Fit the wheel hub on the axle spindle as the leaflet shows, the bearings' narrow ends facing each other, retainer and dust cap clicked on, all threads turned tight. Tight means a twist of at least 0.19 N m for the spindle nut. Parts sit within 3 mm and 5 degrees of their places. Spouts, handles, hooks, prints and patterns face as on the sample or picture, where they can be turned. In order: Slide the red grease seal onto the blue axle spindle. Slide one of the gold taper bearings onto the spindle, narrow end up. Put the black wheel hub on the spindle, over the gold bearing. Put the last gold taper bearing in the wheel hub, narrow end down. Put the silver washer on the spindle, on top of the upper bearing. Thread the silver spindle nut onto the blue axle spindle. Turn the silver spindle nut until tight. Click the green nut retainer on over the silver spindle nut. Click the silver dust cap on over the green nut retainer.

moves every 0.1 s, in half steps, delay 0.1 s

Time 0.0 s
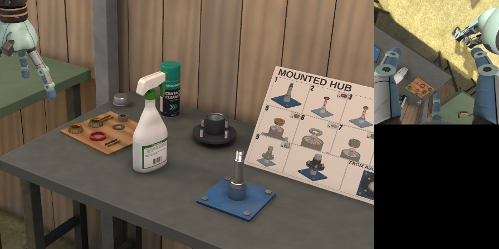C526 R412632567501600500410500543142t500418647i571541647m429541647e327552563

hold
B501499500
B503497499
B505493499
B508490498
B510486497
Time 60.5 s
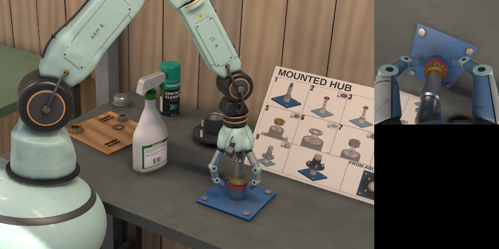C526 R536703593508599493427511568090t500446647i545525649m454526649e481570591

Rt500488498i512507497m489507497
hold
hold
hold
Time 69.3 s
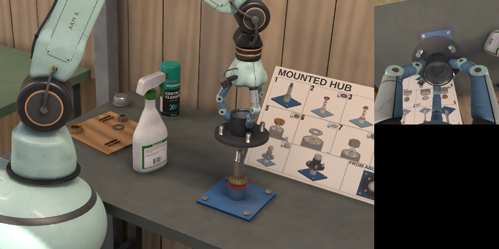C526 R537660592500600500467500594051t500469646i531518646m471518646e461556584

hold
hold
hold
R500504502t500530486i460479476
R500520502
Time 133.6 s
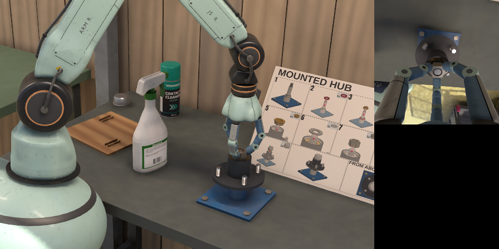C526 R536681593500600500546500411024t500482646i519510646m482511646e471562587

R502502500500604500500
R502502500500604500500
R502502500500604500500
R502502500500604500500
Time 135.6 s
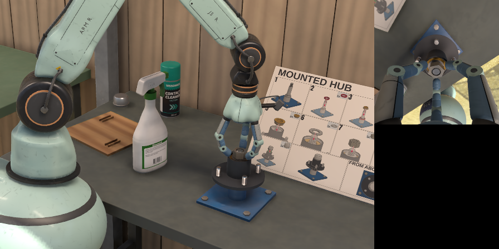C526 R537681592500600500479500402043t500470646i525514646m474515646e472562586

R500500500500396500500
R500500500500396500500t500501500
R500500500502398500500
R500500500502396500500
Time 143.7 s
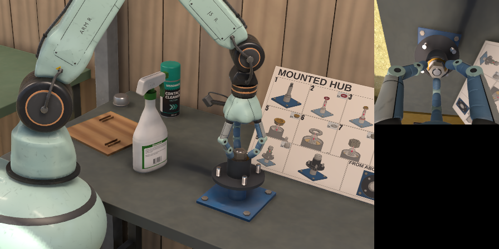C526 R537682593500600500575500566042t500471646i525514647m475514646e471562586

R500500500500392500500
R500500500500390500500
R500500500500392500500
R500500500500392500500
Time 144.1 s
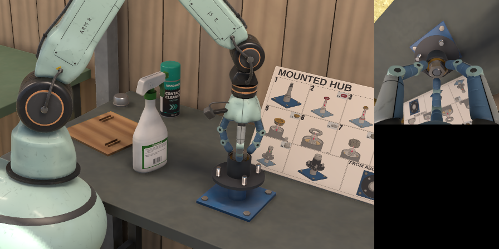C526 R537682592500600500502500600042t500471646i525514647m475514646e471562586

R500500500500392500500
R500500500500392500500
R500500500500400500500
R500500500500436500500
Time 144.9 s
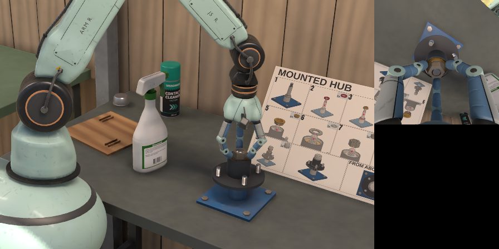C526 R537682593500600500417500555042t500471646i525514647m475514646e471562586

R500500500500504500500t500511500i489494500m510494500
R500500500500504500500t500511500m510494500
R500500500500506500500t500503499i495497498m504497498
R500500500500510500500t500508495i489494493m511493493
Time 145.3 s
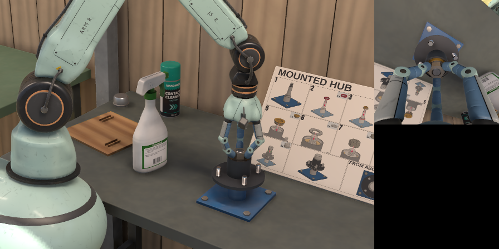C526 R537682593500600500419500558027t500478647i518510648m481511647e471562586

R500500500500522500500t500515492i480489487m520488487
R500500500500556500500t500518491i477487486m523486486
R500498500500590500500t500515493i481490489m519488489
R500498500500604500500t500513494i482490490m518489490
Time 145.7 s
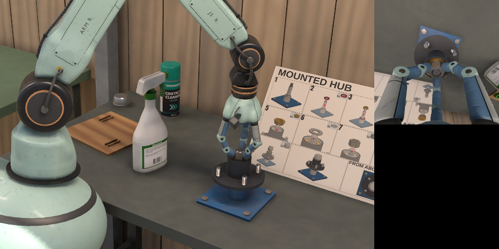C526 R537682593500600500440500580024t500480645i517509646m482510646e472562586

R500498498500606500500t500516493i480489488m520488488
R500498498500608500500t500518491i477488486m523486486
R500498500500608500500i476487485m524485485
R500498500500606500500
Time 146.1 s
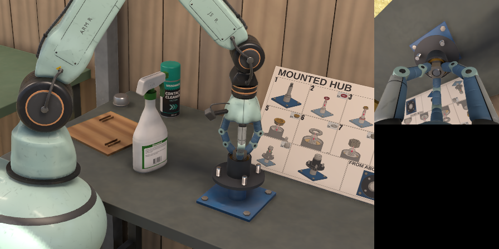C526 R537682593500600500527500596024t500480645i517510646m482511646e472562586

R500498498500608500500
R500498498500608500500
R500498498500606500500
R500498498500606500500
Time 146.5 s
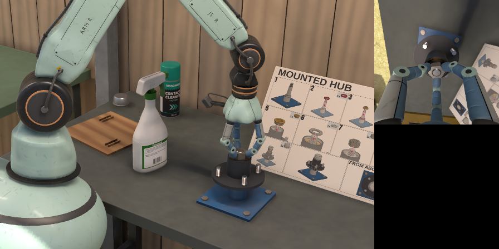C526 R537682593500600500584500555024t500480645i517510646m483511646e472562586

R500498498498608500500
R500498498498608500500
R500498498500608500500
R498498498500608500500
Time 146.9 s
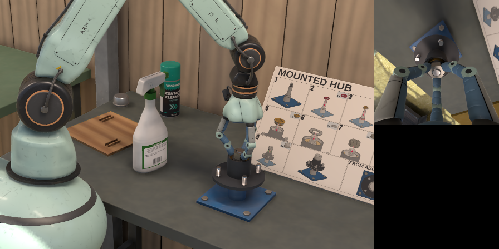C526 R537682593500600500597500476024t500480645i517509646m483510646e472562587

R498498498500606500500
R498498500500606500500
R498498500498608500500
R498498500498606500500
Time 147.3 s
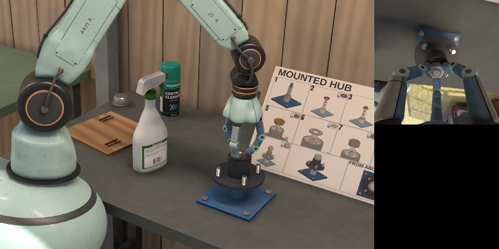C526 R537682593500600500540500409024t500480645i517509646m483510646e472562587

R498498500500608500500
R498498498500608500500
R500498500498608500500
R500498500498608500500
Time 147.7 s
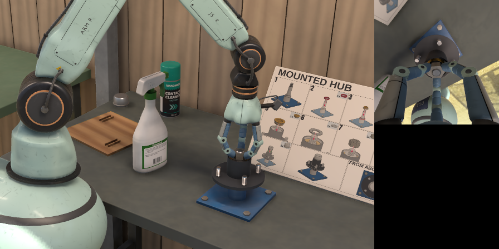C526 R537682593500600500461500408024t500480645i517509646m483510646e472562587

R498498500500608500500
R500498500500608500500
R500498500498600500500
R500498500498564500500t500519490i476488485m523485484
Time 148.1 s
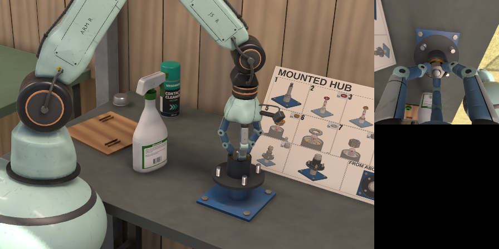C526 R537682593500600500410500456024t500480645i517509646m483510646e472562586

hold
Rt500516492i479489488m520486487
Rt500515493m519486488
hold
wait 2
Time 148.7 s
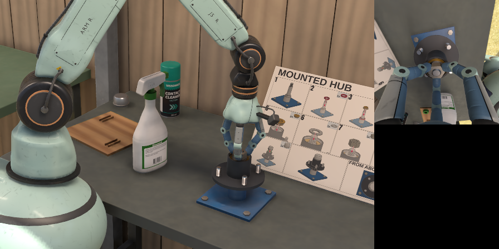C526 R537682592500600500404500473024t500480646i517510646m482510646e472563587

R500496500
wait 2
R500496500500498500500t500508497i489494495m511493495
R500498500500488500500t500500499i499500500m501500500
R500498500500450500500t500498500i502501500m498501500
R500498500500414500500t500496500i504502500m497502500
R500500500502398500500t500494500i506503499m495503499
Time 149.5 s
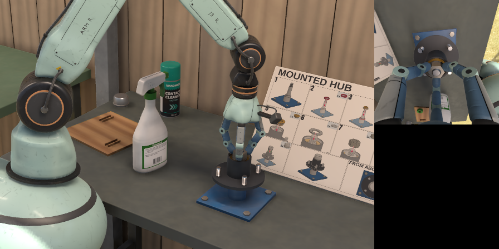C526 R537682592500600500410500456028t500478646i518511647m480511647e472562587

R500500500502394500500t500494501i507503500m495504500
R500500500500394500500t500497500i504502500m497503500
R500500500500396500500t500499501
R500500500500394500500
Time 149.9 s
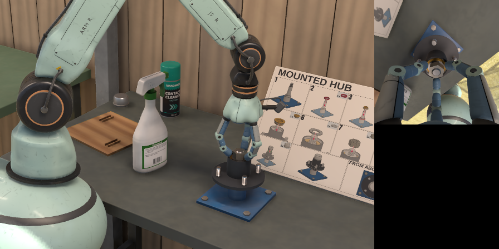C526 R537682592500600500468500405041t500472646i525514646m475514646e472562586

R500500500500394500500
R500500500500394500500
R500500500500394502500
R500500500500396502500
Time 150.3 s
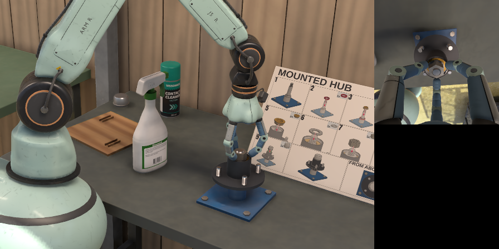C526 R537682593501600500546500411041t500472647i525514646m475515646e472562586

R500500500502396500500
R500500500502392500500
R500500500500394500500
R500500500500396500500
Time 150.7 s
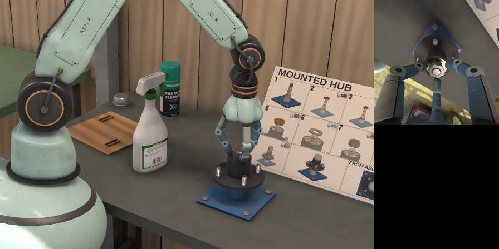C526 R537682592500600500596500472041t500472647i525514646m475515646e472562586

R500500500500394500500
R500500500500396500500
R500500500500394502500
R500500500500394502500
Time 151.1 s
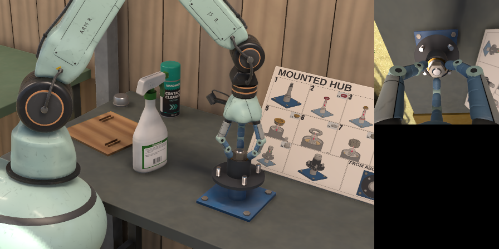C526 R537682592500600500581500558041t500472647i525514646m475515646e472562586

R500500500500396500500
R500500500500394500500
R500500500500394500500
R500500500500394500500
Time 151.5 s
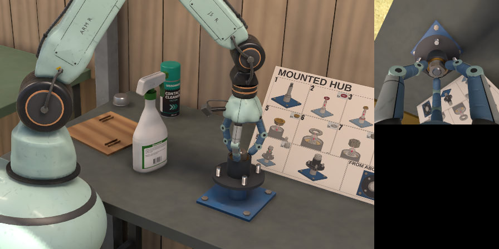C526 R537682592500600500524500597041t500472647i525514646m475515646e472562586

R500500500500394500500
R500500500500396500500
R500500500500402500500
R500500500500438500500
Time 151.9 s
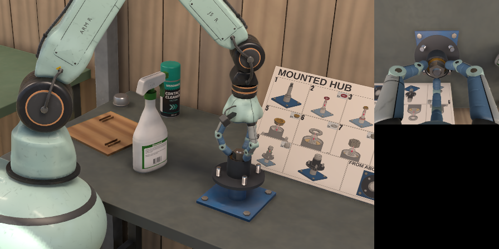C526 R537682592500600500439500579041t500472647i525514646m475515646e472562586

hold
hold
hold
hold
hold
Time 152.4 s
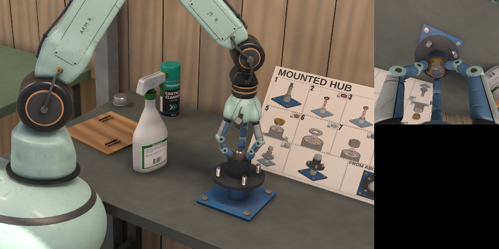C526 R537682592501600500426500567041t500472647i525514646m475515646e472562586

R500502500
hold
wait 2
Rt500512500i491495501m509494501
R500500500500502502500
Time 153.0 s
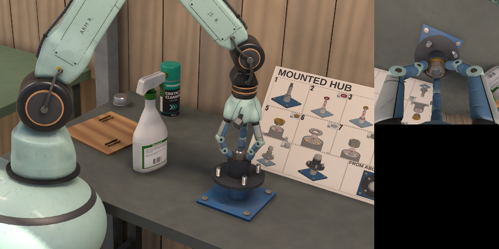C526 R537682592501600500426500567038t500474647i524514647m477514647e472562586

R500500500500504502500t500506499i490495500m510494500
R498500500500506500500t500501499i497498499m501499499
R498502500500510500500t500510496i489494494m511493494
R500502500500522500500t500519492i481489488m520488488
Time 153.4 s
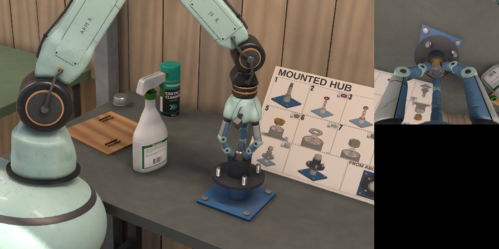C526 R537682592500600500429500570027t500478647i519510648m480511648e472562586

R500500500500554500500t500525488i474485483m528484482
R500500500500586500500i474485483
R500500500500600500500
R500500502500604500500t500522488
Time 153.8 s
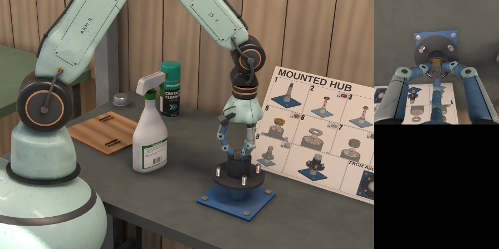C526 R537682592500600500470500595024t500481647i517510646m482511647e472562586

R500500502500604500500
R500500500500604500500
R500500500498604500500
R502498500498604500500
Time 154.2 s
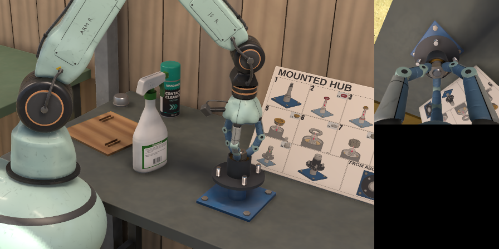C526 R537682592500600500546500589024t500481647i517510646m482511647e472562586

R502498500500604500500
R502500500500604498500
R502500500500604498500
R502498500500604500500
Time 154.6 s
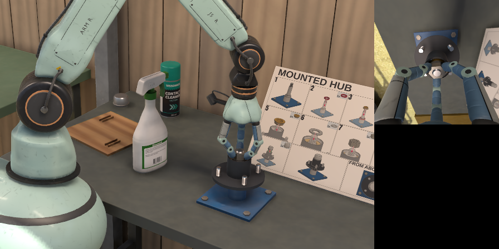C526 R537682593500600500596500529024t500481647i518510646m482511647e472562587

R502500498500604500500
R502500498498604500500
R500498498498604500500
R500498498500604500500
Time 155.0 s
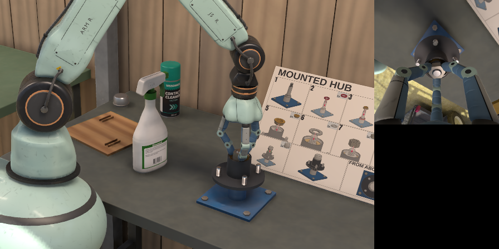C526 R537682593500600500583500444024t500481647i518510646m482511647e472563587

R500500498500604498500
R500500498498604500500
R500498498500606500500
R500500498500606500500m526483482
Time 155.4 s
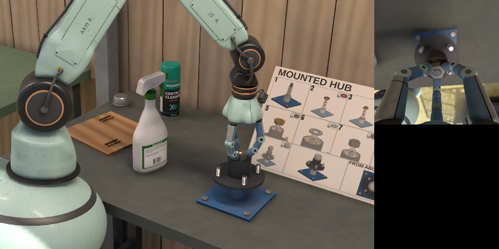C526 R537682593500600500517500401024t500481647i518510646m482511647e472563587

R498500498498604500500
R498498498498602500500
R498500498500604500500
R498500498500606500500
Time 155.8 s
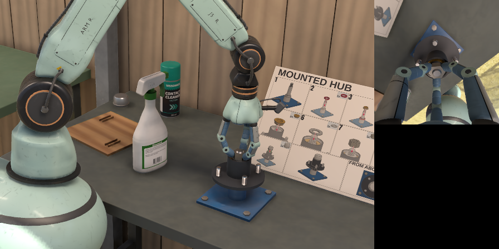C526 R537683593500600500450500413024t500481647i517510646m482510647e472562587

R498498498500602500500
R498500500500596500500
R498500500498560502500
hold
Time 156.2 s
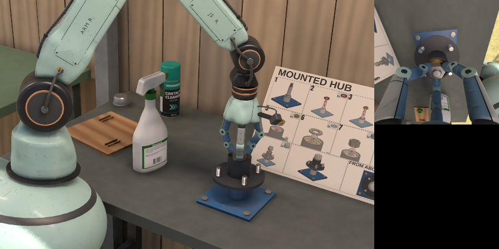C526 R537683593501600500405501468024t500481647i517510646m482510647e472562586

R498498500500502500500
hold
hold
R498498500500496500500t500517492i480488489m521487488
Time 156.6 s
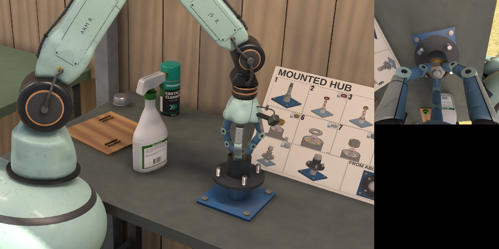C526 R537683593500600500404500472024t500481647i517510646m482510647e472562587

R498498500500486500500t500506498i493496497m507495497
R498498500500450502500t500499500i501500500m499501500
R498498500500412502500t500497500i503501500m498502500
R498500500500396500500t500496500i504502500m496503500
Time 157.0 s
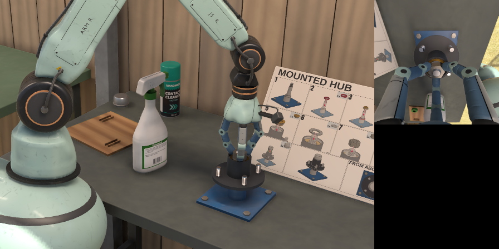C526 R537682593500600500415500448028t500478647i519511647m480510647e472562587

R500500500500392500500t500492499i507504499m493505499
R500500500500392500500t500492499i506504500m495503500
R500500500502394500500t500492499i503502500m498502500
R500500500502392500500t500498500
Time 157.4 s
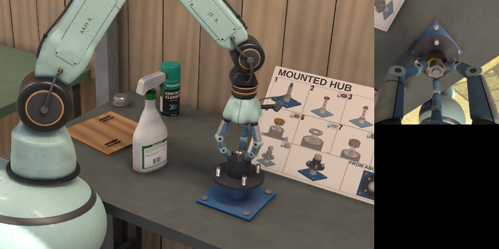C526 R537682593500600500489500401043t500469646i525515646m475514647e472562586

R500500500500390500500t500501500
R500500500500394500500t500503500
R502500500500394500500t500502500
R502500500500394500500
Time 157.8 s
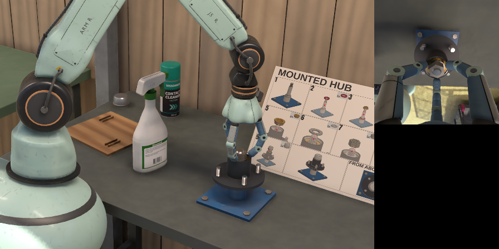C526 R537682593500600500558500418042t500471646i525514647m475515647e472562586

R500500500500394502500
R500500500500394502500
R500502500500394500500
R500502500502394500500
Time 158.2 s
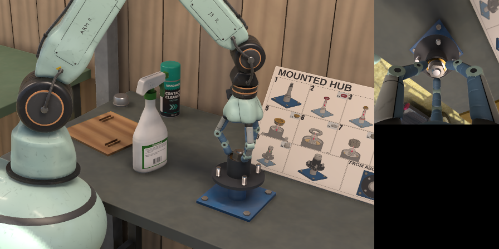C526 R537682593500600500600500496041t500471646i525515646m475515647e472562587

R500500500502392500500
R500500500500392500500
R500500500500394500500
R500500500500392500500
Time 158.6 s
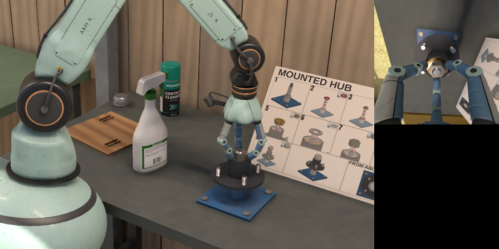C526 R537682592500600500578500563041t500471646i525514647m475515647e472562586

R500500500500394500500
R500500500500394500500
R500500500500392500500
R500500500500394500500
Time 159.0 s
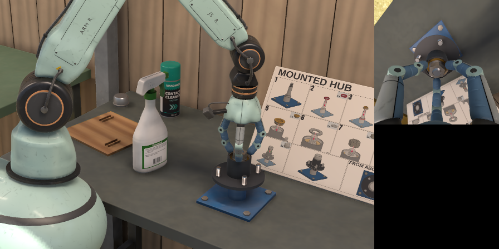C526 R537682592500600500508500600041t500471646i525514647m475515647e472562586

R500500500500394500500
R500500500500392500500
R500500500500400500500
R500502500500438500500
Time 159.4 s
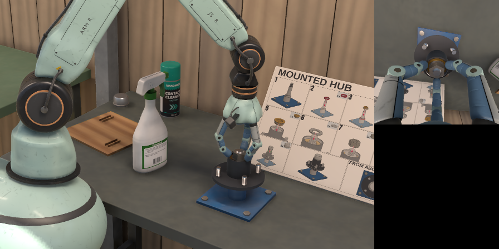C526 R537682592500600500427500568042t500471646i525514647m475515647e472562586

R500502500500480500500
hold
hold
Rt500511500i490494500m511494500
R500500500500502500500
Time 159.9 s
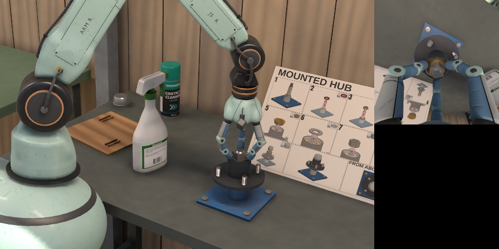C526 R537682592500600501421500562041t500471646i525514647m475514647e472562586

R500500500498504500500i493496500m507496500
R500500500498506500500t500504497i493496496m507495495
R500502500500510500500t500512493i484491490m517490489
R500502500500522500500t500514492i482489488m519489488
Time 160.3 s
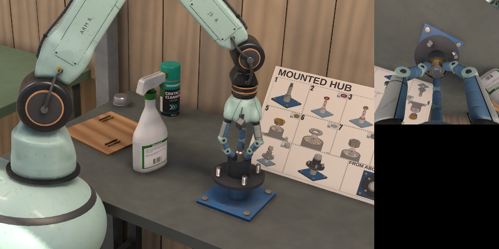C526 R537682592500600500423500564028t500478647i519511647m481511648e472562587

R500498500500552500500t500513494i483490490m518490490
R500498500500582500500
R500498500500596500500t500514494i482490490m519489490
R500498500500596500500t500516492i480489488m521488487
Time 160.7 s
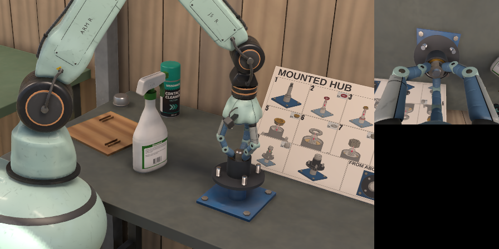C526 R537683593500600500461500592026t500479646i518510646m482511646e472562587

R500498500500596500500t500518491i478487486m523486485
R500498500500598500500i476486485m524486484
R500498500500598500500t500518491
R500498498500598500500m524486485
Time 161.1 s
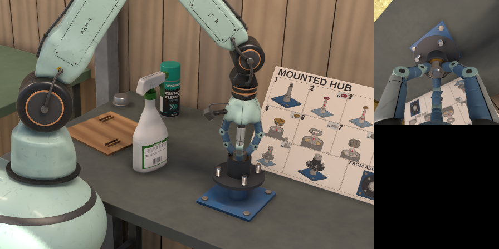C526 R537683593500600500533500594025t500479645i517510646m482510646e472563587

R500498498500596500500
R500498498500598500500t500516492i479488487m522487487
R500498498500596500500t500518491i476487485m524486485
R500498500498592500500
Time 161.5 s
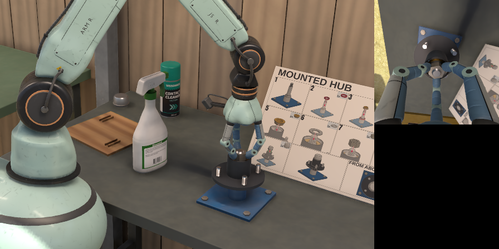C526 R537683593500600500588500548025t500479645i518510646m482511646e472563586

R500498500498558500500
R500498498500520500500m523485485
hold
hold
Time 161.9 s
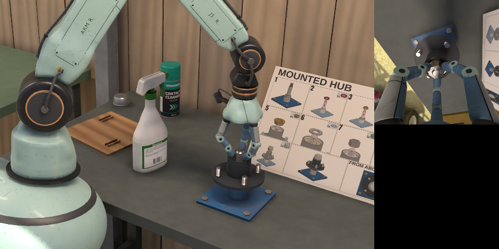C526 R537683593500600500599500515025t500479645i519509646m483511646e472563587

R500498500500546500500
R500498500500592500500
R500498500500610500500
R500498500498602498500i473491485m520482486
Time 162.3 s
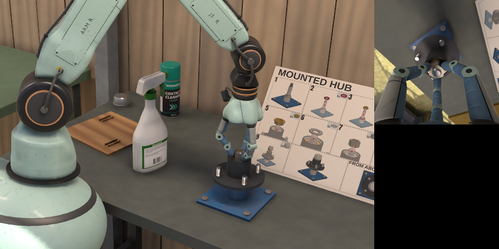C526 R537683592500600500598500481025t500479645i520508646m484512646e472563586

R502498502498564498500
R502498502500524500500i470494484m517480486
Ri469495484m515477486
Ri468496484m514476486
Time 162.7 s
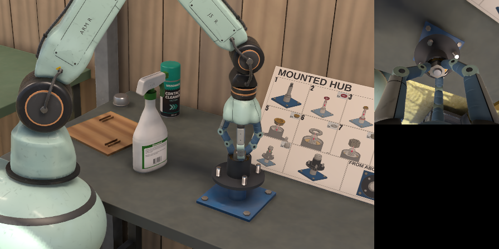C526 R536683592500600500578500438026t500479646i522506646m487514645e472563586

Rt500515493i476493488m514484490
Rt500505498i491499497m504494497
R502500502t500499500i501500500m499501500
Rt500497500i503501500m497502500
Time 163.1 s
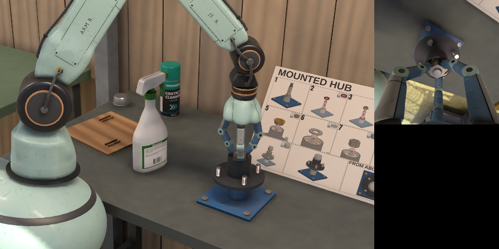C526 R536683592500600500578500438027t500478646i522506646m486514645e472563586

R502498502t500496500i504502500m496502500
R502478500t500482500i514512500m482507500
R500458500t500474500i515514501m477508501
R494450507t500484500i511512500m482505500
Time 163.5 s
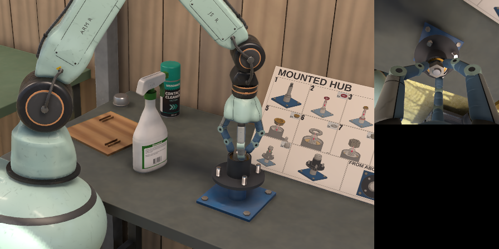C526 R537681593500600500578500437041t500471646i528510646m480518646e471562586

R488456520m491502500
R474484546t500501500m497500500
R461512569
R454528584i500501500
